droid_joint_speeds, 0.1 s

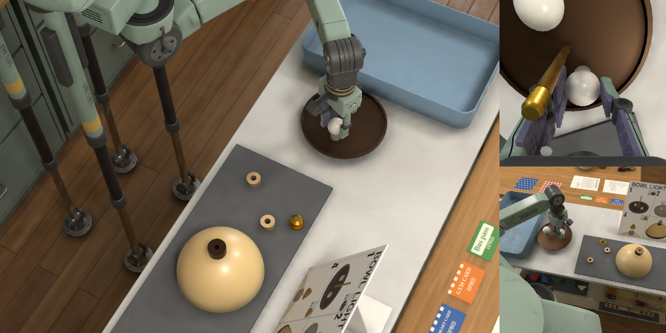R joints -66 97 79 114 79 97 65, 661 65 892, 0 0 -100, 91 -41 0, 37. Torso joints 618. Camera 1048 -917 2452, -28 44 -86, 87 49 -4

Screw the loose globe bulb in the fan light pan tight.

[0.00, 0.00, 0.00, 0.00, 0.00, 0.00, 0.00, 0.76, 0.000]
